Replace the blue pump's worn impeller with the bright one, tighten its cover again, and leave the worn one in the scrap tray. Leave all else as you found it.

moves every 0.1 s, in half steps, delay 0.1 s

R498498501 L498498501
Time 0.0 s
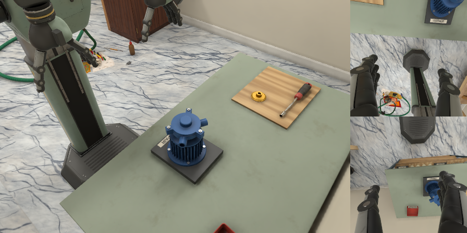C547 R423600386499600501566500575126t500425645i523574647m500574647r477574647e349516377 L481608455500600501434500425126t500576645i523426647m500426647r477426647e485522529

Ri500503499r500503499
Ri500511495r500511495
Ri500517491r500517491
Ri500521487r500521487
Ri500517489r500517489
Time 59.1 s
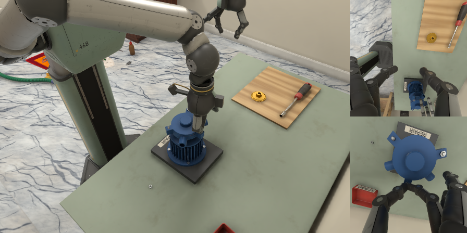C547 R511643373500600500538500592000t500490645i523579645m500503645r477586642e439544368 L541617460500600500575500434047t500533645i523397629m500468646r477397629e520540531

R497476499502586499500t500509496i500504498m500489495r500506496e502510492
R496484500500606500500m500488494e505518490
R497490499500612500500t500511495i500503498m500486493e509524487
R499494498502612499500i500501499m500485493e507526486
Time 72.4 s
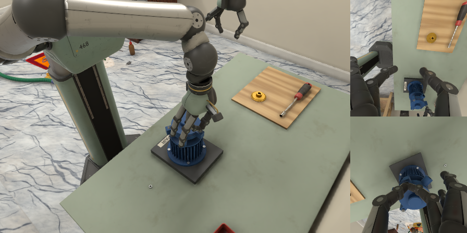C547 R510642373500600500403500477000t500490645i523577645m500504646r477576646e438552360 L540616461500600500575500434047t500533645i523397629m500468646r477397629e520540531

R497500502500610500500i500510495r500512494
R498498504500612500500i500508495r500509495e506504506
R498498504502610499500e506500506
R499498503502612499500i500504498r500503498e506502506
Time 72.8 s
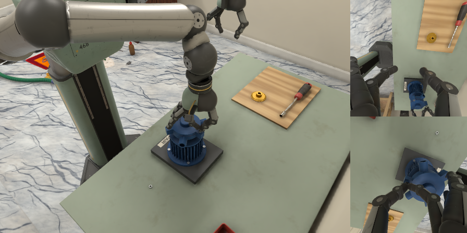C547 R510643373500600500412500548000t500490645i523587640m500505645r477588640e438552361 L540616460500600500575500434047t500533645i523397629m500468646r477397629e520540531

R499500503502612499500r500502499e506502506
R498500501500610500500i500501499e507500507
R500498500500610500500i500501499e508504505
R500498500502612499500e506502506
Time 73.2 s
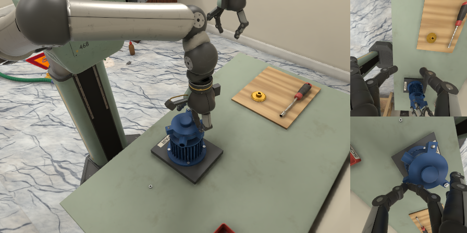C547 R511642374500600500476500597000t500490645i523590639m500505645r477590639e439552361 L540616460500600500575500434047t500533645i523397629m500468646r477397629e520540531

R500500500502610499500i500501499e505506504
R499498498502612499500e507506503
R499498498502612499500e505502504
R498500497500610500500e505502504
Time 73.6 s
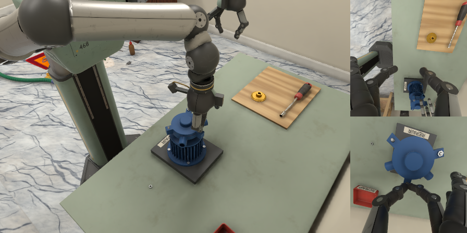C547 R511643373500600500564500577000t500490645i523591638m500505645r477590639e439552362 L540616460500600500575500434047t500533645i523397629m500468646r477397629e520540531

R499500498500612500500e505504504
R499498498502612499500e504504502
R496500498502608499500e503506501
R495498496500610500500e503504501
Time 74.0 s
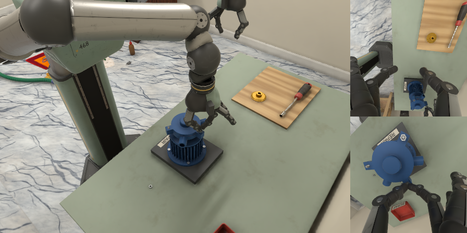C547 R512643373500600500599500515000t500490645i523591638m500505645r477590639e440552362 L540616461500600500575500434047t500533645i523397629m500468646r477397629e520540531

R495500496500604500500e503508498
R497512499501564497500
R497522499500516500500
R497516499500458500500
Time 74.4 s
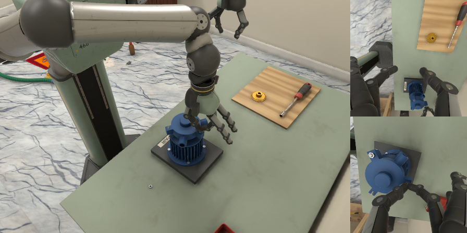C547 R512644373500600500590500457000t500491644i523591638m500505645r477590639e440554361 L540616461500600500575500434047t500533645i523397629m500468646r477397629e520540531

R498514501500412500500t500505498m500492497r500501499
R498514501498390501500t500506498i500499501m500490497r500499500
R497514502498386501500t500507498i500497502m500489496r500498501
R497514502498386501500t500508497i500496503m500488495r500497502
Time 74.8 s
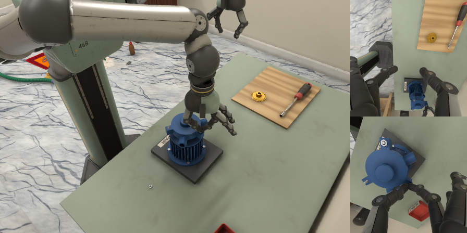C547 R512644373500600500598500518000t500491644i523591638m500505645r477590639e440550363 L540616461500600500575500434047t500533645i523397629m500468646r477397629e520540531

R495514503500386500500t500509497i500495503m500487494r500496503e500480519
R494514502500386500500t500510496i500495503m500485493r500495503e500478522
R494514502498386501500t500510496i500496502m500484493r500495503e502480522
R494514502498386501500t500511496i500495502m500483492r500496502e503492512
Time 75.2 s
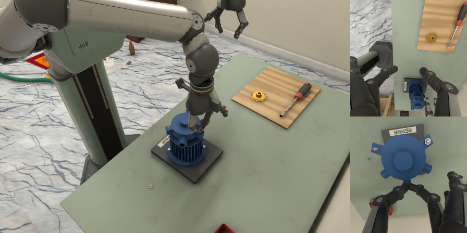C547 R511644374500600500553500585000t500492644i523585641m500505645r477585641e439544368 L540616461500600500575500434047t500533645i523397629m500468646r477397629e520540531

R493514500499386503500i500495502r500496502e503504501
R493514500501386502500i500496502r500496502e503506498
R493514500501386502500t500511495i500497502m500482491r500496502e502504499
R492514498498386501500e502508496
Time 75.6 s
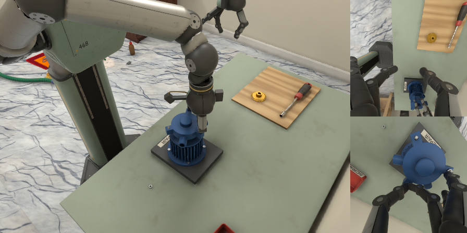C547 R511644374500600500473500596000t500492644i523580644m500505645r477581644e438543368 L540616461500600500575500434047t500533645i523397629m500468646r477397629e520540531

R493514497498386501500i500498501r500497501e504510495
R493514497499388503500e506512494
R495514496499386503500e505510497
R495514496499386503500e506508498
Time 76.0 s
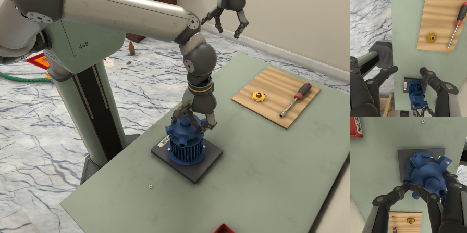C547 R510644373500600500406500535000t500492644i523578645m500505645r477577645e438543368 L540616461500600500575500434047t500533645i523397629m500468646r477397629e520540531

R495514496498386501500e506508498
R497514495498386501500e506510498
R498514497499386503500e507510500
R498514497499386503500e508508502
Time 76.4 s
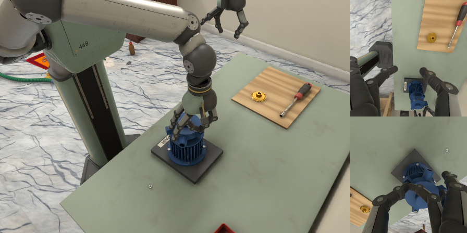C547 R510644373501600500407501464000t500492644i523578645m500505645r477577645e438543367 L540616461500600500575500434047t500533645i523397629m500468646r477397629e520540531

R498514497498388501500e507508503
R498514497498386501500e507512500
R499514498498384501500e509512499
R501514497498386501500e509500511
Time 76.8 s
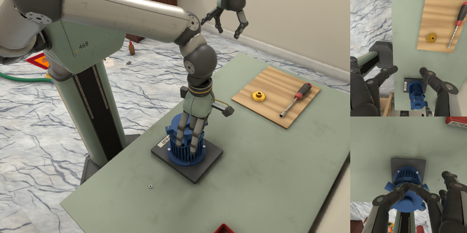C547 R511644372501600500464500407000t500492644i523578645m500505645r477577645e438543368 L540616461500600500575500434047t500533645i523397629m500468646r477397629e520540531

R500514500498386501500e511490524
R500514500498386501500
R497514499498394501500
R494514499498432501500
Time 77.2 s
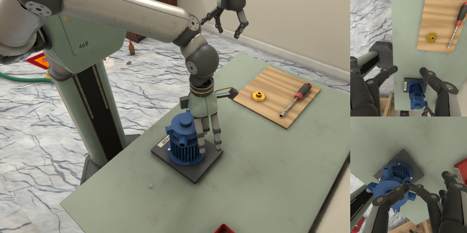C547 R512644372501600500552500415000t500493643i523578645m500505645r477577645e438539373 L540616461500600500575500434047t500533645i523397629m500468646r477397629e520540531

R494514499498474501500
hold
hold
R493498500
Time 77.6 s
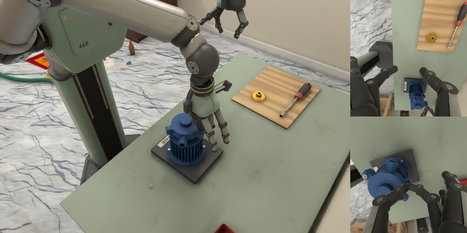C547 R512644373501600500561500421000t500493643i523578645m500505645r477577645e438539374 L540616461500600500575500434047t500533645i523397629m500468646r477397629e520540531

R491486501501506502500
R492486503500544500500
R493490504500588500500m500484492
R495496503500608500500m500483491
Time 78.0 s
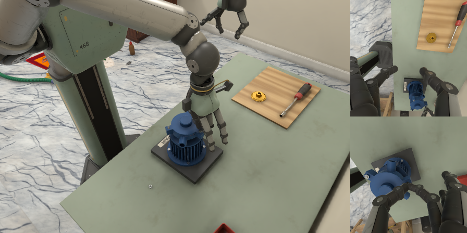C547 R511642373500600500541500409000t500492644i523578645m500504645r477577645e437539372 L541616460500600500575500434047t500533645i523397629m500468646r477397629e520540531

R497500499502610499500
R499500498502610499500
R497500499500610500500
R496500500500612500500t500509497i500497501m500486494r500497501
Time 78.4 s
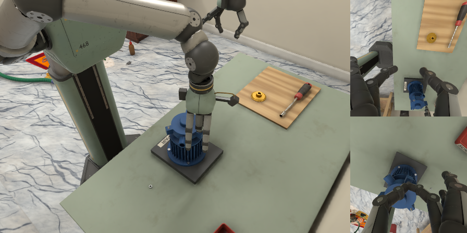C547 R511642373500600500452500413000t500492644i523578645m500504645r477577645e438545366 L540616460500600500575500434047t500533645i523397629m500468646r477397629e520540531

R496500500500610500500t500502499i500494502m500497499r500495502
R496500500502612499500t500501499i500502499m500498499r500503499
R497500499502612499500t500501499i500509496m500498499r500509496
R497500499500610500500i500512494r500512494e509524492
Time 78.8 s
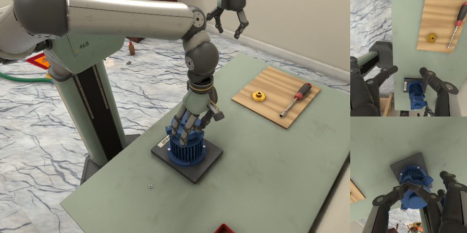C547 R511642373500600500406500467000t500491644i523576646m500505646r477577646e439551361 L540616461500600500575500434047t500533645i523397629m500468646r477397629e520540531

R497500499500610500500i500510495r500510495e507512500
R497498502500610500500i500507496r500507496e504500507
R496498500502612499500i500505497e503500505
R497498499502612499500r500503498e504502502
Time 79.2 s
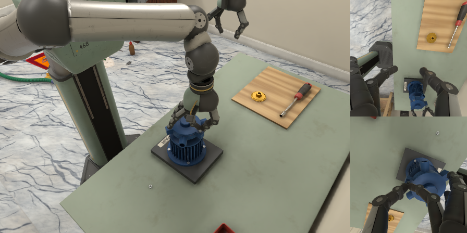C547 R511642373500600500412500547000t500491644i523588640m500505646r477588640e439552361 L540616460500600500575500434047t500533645i523397629m500468646r477397629e520540531

R497500499502612499500i500502499e504502502
R497500499500610500500
R496500500500610500500e504504502
R496498500502610499500e503496505
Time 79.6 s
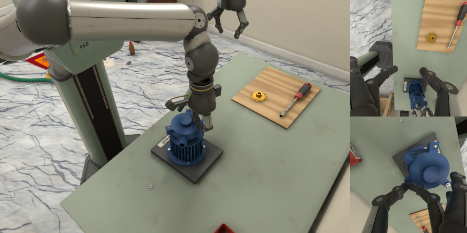C547 R511642373500600500476500597000t500491644i523591638m500505646r477590638e439552361 L540616460500600500575500434047t500533645i523397629m500468646r477397629e520540531

R496498500502610499500e502500503
R497498499502612499500e505502504
R497498499500612500500e504504502
R497498499500610500500e504504502
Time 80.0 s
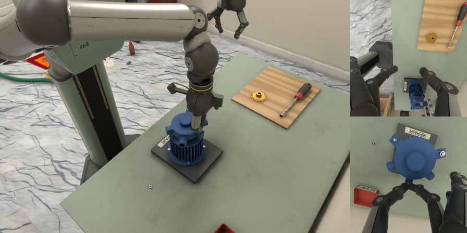C547 R511642373500600500556500583000t500491644i523591638m500505646r477590638e439552361 L540616460500600500575500434047t500533645i523397629m500468646r477397629e520540531

R496500500502612499500e502500503
R496500500502610499500e503502501
R496498500500612500500e504504502
R497500499500610500500e504504502
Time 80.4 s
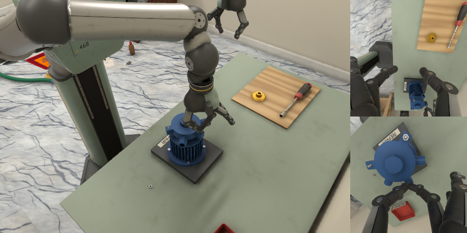C547 R511642373500600500599500515000t500491644i523591638m500505646r477590638e439552361 L540616460500600500575500434047t500533645i523397629m500468646r477397629e520540531

R497502499502604499500e503504501
R497510499501564497500
R496520500500516500500
R496518500500458500500
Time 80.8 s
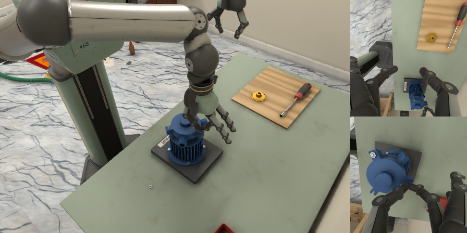C547 R511643373501600500590499457000t500490644i523591638m500504645r477590638e439553361 L540616461500600500575500434047t500533645i523397629m500468646r477397629e520540531

R494516502498412501500
R494516502499390503500t500507497m500492498
R494516502499386503500i500498501r500498501
R494514502499386503500t500505498i500499501m500495499r500499501
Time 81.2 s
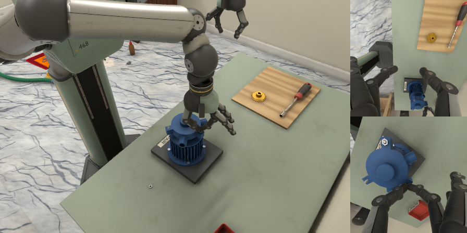C547 R511644373501600500596499528000t500490644i523590639m500503644r477590638e439549363 L540616461500600500575500434047t500533645i523397629m500468646r477397629e520540531

R493514500498386501500i500501500r500501500
R493514500498386501500i500502499r500502499e505482523
R492514498499386503500t500506498m500495499e506488520
R493514497498386504500i500503498r500501499e508498512
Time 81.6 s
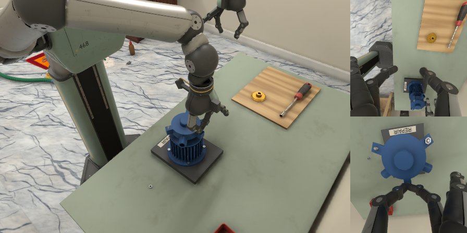C547 R511644373501600500553499585000t500490644i523591638m500504644r477591638e438544367 L540616461500600500575500434047t500533645i523397629m500468646r477397629e520540531

R493514497498386501500t500507498i500501499m500493499e505504504
R493514497498386501500m500492499r500499501e504508500
R493514497498386501500t500508497i500500499m500491498r500497502e506510498
R495514496498388501500t500509497i500497502m500490497r500496502e508508502
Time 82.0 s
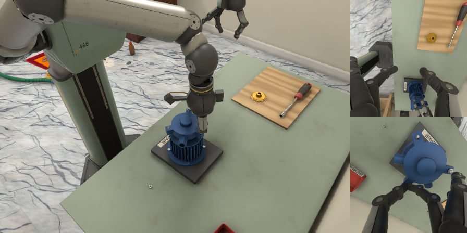C547 R511644373501600500473500596000t500490645i523592638m500503644r477591638e438544368 L540616461500600500575500434047t500533645i523397629m500468646r477397629e520540531

R495514496498386501500t500510496i500495503m500489496r500497502e507506503
R495514496498386501500t500511496i500493504m500487495r500496502e507508500
R496514498498388501500t500511495i500494503m500487494r500495503e507508500
R494514499498388501500i500494503m500487495e508508502
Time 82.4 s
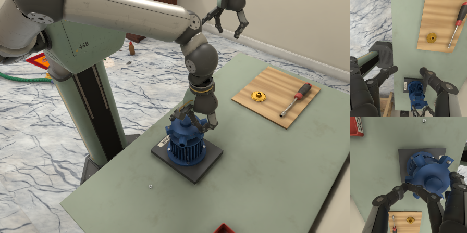C547 R511644373501600500410501544000t500490645i523587641m500503644r477587641e438543368 L540616461500600500575500434047t500533645i523397629m500468646r477397629e520540531

R494514499497386502500t500507497i500497502m500493498e507508503
R494512499497386502500t500506498i500502499m500496500r500502499e507508500
R493512497498386501500i500505497m500495500r500505497e507508500
R495514496499386503500t500508497m500494499e506506501
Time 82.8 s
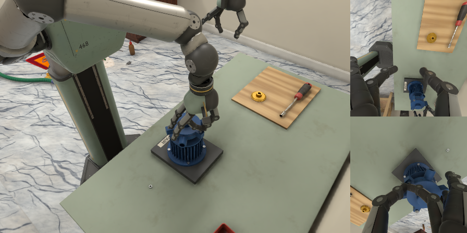C547 R511644373501600500411501454000t500490645i523585641m500502643r477585642e438543368 L540616461500600500575500434047t500533645i523397629m500468646r477397629e520540531

R495514496498388501500m500493498e506508501
R496514498498388501500t500510496i500500501m500492498r500500499e507512496
R498512497498386501500t500511495i500498501m500491497r500498501e506510498
R498512497498386501500t500509496m500492498e506506501
